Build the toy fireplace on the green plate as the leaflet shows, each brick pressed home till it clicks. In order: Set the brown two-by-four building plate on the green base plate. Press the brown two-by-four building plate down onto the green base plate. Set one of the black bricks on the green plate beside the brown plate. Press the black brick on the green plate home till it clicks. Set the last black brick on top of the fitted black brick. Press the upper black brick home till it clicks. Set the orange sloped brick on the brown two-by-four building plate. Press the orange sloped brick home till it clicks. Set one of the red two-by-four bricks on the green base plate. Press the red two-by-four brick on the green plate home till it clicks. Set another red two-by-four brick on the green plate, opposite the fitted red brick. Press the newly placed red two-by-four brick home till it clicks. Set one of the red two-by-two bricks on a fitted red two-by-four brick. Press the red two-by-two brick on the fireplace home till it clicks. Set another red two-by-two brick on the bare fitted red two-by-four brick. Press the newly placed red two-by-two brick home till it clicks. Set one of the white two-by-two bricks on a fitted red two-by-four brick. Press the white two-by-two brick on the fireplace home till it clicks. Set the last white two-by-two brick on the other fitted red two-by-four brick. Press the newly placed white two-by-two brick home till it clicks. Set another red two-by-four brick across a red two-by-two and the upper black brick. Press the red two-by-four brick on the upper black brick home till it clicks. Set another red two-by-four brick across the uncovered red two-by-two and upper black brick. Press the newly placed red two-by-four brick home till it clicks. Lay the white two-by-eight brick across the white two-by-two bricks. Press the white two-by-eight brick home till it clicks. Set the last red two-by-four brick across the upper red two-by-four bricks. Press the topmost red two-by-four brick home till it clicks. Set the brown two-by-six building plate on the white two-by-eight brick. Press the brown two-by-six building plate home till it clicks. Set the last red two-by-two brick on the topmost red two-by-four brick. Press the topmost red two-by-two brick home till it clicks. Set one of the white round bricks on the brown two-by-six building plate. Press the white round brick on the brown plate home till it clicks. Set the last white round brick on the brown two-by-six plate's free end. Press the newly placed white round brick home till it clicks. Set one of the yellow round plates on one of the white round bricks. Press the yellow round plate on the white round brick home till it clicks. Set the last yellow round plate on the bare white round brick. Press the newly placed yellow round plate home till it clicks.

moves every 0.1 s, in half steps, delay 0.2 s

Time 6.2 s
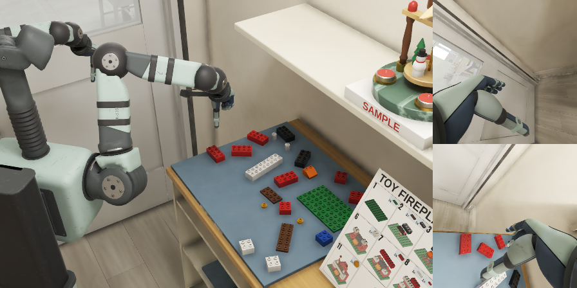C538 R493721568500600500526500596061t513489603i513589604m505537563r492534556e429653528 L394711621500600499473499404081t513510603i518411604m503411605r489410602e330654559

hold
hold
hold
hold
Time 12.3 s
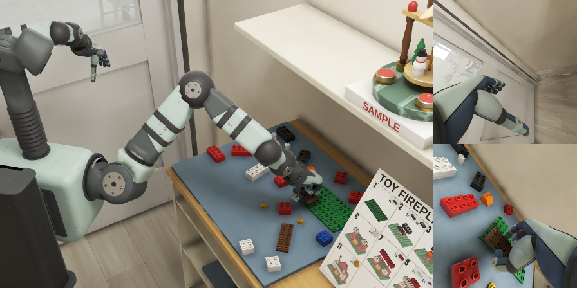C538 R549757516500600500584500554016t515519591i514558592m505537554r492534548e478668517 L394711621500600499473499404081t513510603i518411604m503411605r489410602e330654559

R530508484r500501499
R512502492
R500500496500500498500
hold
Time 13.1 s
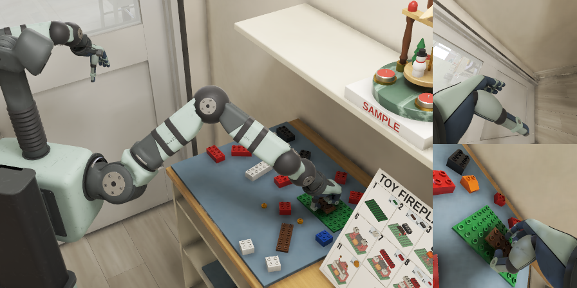C538 R561761510499600500586501551017t515519591i514558592m505538552r492536547e487674510 L394711621500600499473499404081t513510603i518411604m503411605r489410602e330654559

R500498498498498516500
R498498498
R496498498500500502500
hold
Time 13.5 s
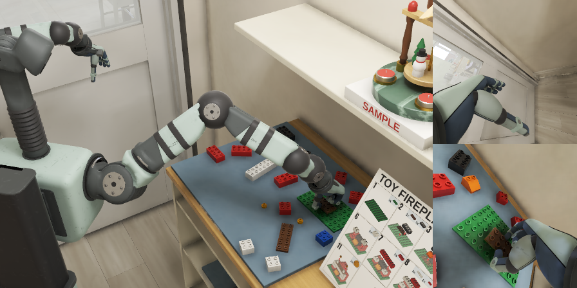C538 R561761510488599498584511552017t515519591i514558592m505538552r492536547e489676508 L394711621500600499473499404081t513510603i518411604m503411605r489410602e330654559

hold
R496504500502500500500
R496510500
R498510498
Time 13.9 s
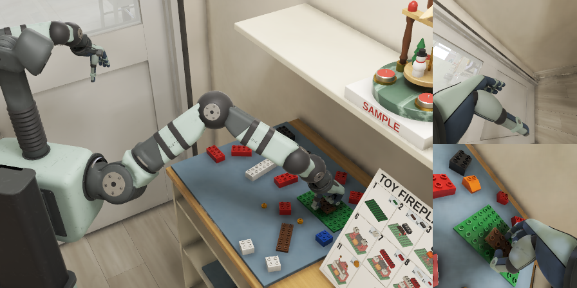C538 R561761510487599499585511552017t515519591i514558592m505538552r492536547e489676508 L394711621500600499473499404081t513510603i518411604m503411605r489410602e330654559

R500508498
R500504498
R500502498
R498502498
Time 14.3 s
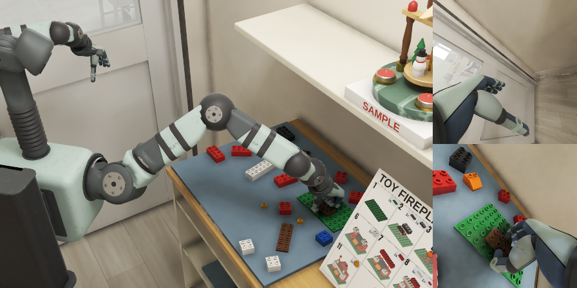C538 R561764510487599499584511552017t515519591i514558592m505538552r492536547e490678507 L394711621500600499473499404081t513510603i518411604m503411605r489410602e330654559

R498504498
hold
hold
Rt499504498i501494498
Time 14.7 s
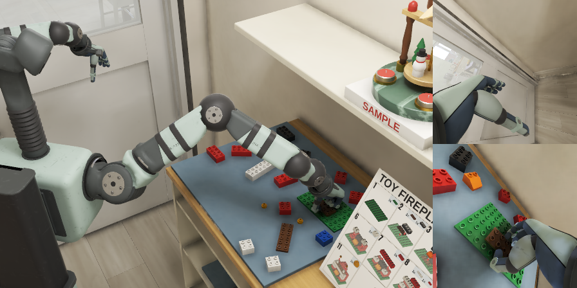C538 R561764510487599499584511552017t515519591i514558592m505538552r492536547e490678507 L394711621500600499473499404081t513510603i518411604m503411605r489410602e330654559

Rt500501499i500498499
R500500498t500499500i500501500
hold
R498500498t500499500i500502500
Rt500499500
Rt499496500i499504501
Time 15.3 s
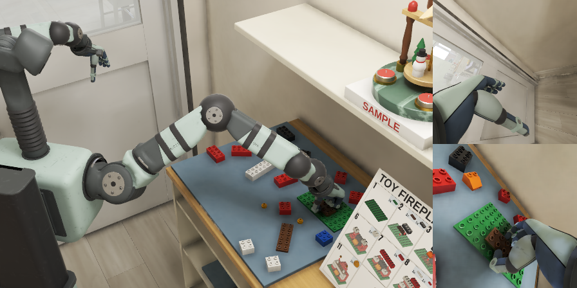C538 R562764510487599499584511552018t515518591i514558591m505538552r492536547e491678507 L394711621500600499473499404081t513510603i518411604m503411605r489410602e330654559

Rt499495500i499508501m500499503r500499502
Rt499497500i499508501m500499506r500499504
Ri499508501m500498506r500500505
R498498498t499501500i499506500m500500506r500499505
R498488498500500496500m500500504r500499504
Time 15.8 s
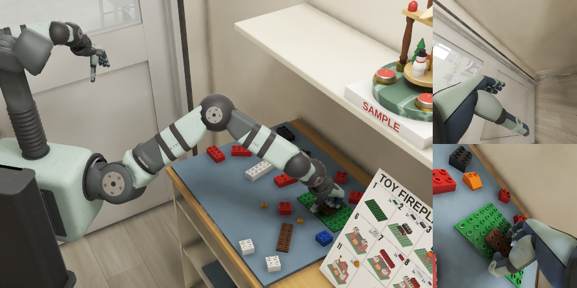C538 R561764510487599499584511552024t514513591i514563591m505537555r492535549e490678507 L394711621500600499473499404081t513510603i518411604m503411605r489410602e330654559

R498478500500500490500r500499503
R506476508502500488500i500499500m500500502
R514482514502498488500i500497500r500500501
R518494516500498490500i500496500
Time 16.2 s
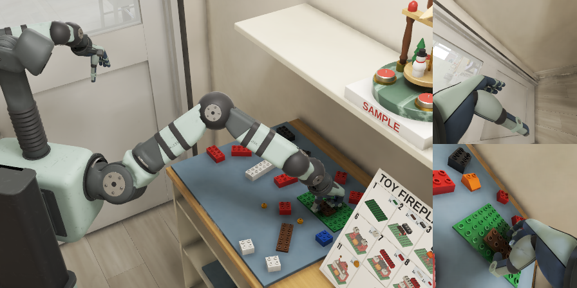C538 R562763510490599499585509552026t513514591i513568591m505536561r492534554e489676508 L394711621500600499473499404081t513510603i518411604m503411605r489410602e330654559

R518504516500500490500
R512512508
R502516502
R498518498
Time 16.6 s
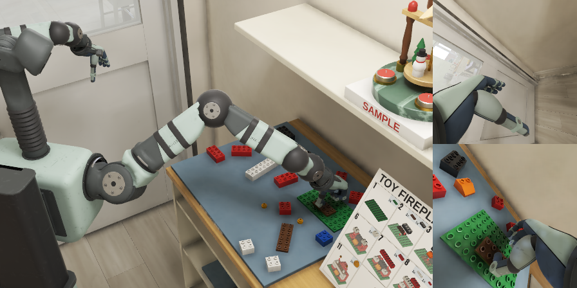C538 R566761513499600500585501553024t513514591i513565591m505536562r492534555e489677510 L394711621500600499473499404081t513510603i518411604m503411605r489410602e330654559

R496522498t501500500
R496532496
R498538496
R500538496
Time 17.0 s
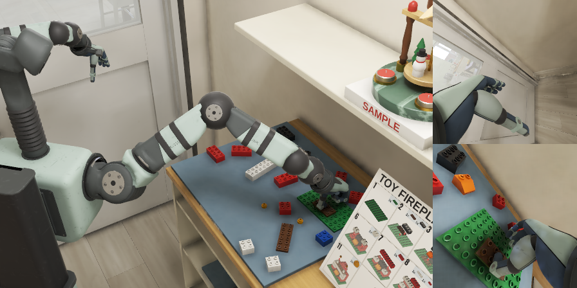C538 R567763514500600500585500553024t513514590i513565591m505536562r492534555e490679510 L394711621500600499473499404081t513510603i518411604m503411605r489410602e330654559

R500536496
R500516494t503499501
R500494494t504499501
R500472496
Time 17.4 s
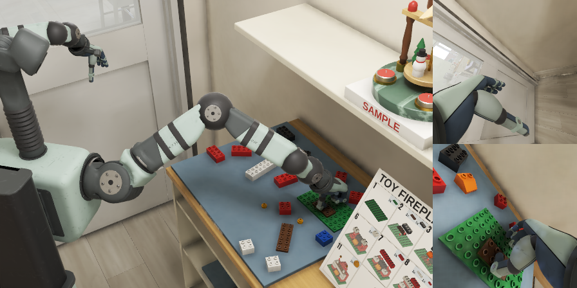C538 R566764514500600498585501553023t511515590i513565591m505536562r492534555e491680510 L393711621500600499473499404081t513510603i518411604m503411605r489410602e330654559

R498454498t503499501
R494456498502500496500t501500500
R492470498t499500500
R496486498
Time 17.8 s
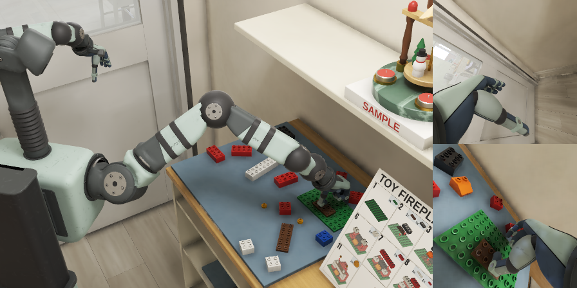C538 R567760514499600500585501553024t515514591i513565591m505536562r492534555e489677510 L395711621500600499473499404081t513510603i518411604m503411605r489410602e330654559

Rt498500500
hold
hold
hold
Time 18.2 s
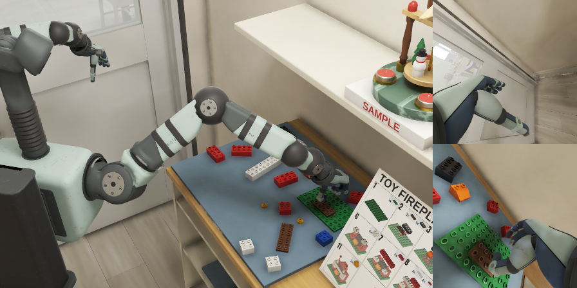C538 R566756514500600500585500553024t514514591i513565591m505536562r492534555e488675509 L394711621500600499473499404081t513510603i518411604m503411605r489410602e330654559

Rt500499503i500503505m500500504
R498498500t501493509i501510511m499503518
Rt501484513i503519513m499521536
Rt500480510i504519508m500541537
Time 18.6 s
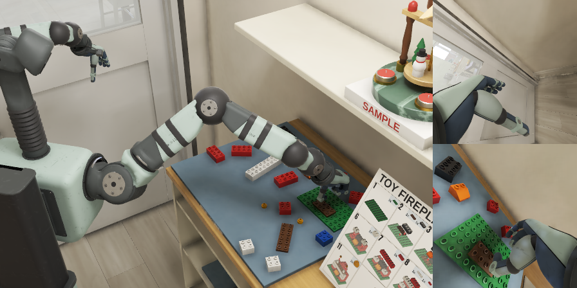C538 R566756514500600500585500553025t513513591i513565593m505536563r492534555e487675509 L394711621500600499473499404081t513510603i518411604m503411605r489410602e330654559

Rt500483503i505510502m501549523
Rt499491499i504505499m501532507
Rt499496499m501518500
hold
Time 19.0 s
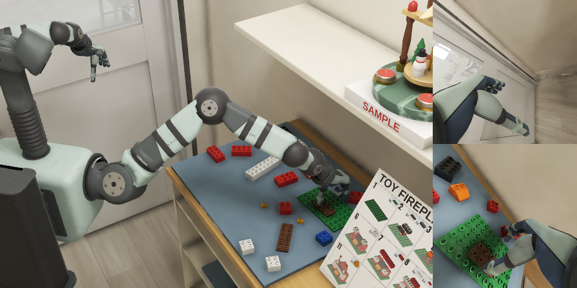C538 R567756514500600500585500553073t514494604i517587605m505572605r492534555e488675509 L394711621500600499473499404081t513510603i518411604m503411605r489410602e330654559

hold
hold
hold
hold
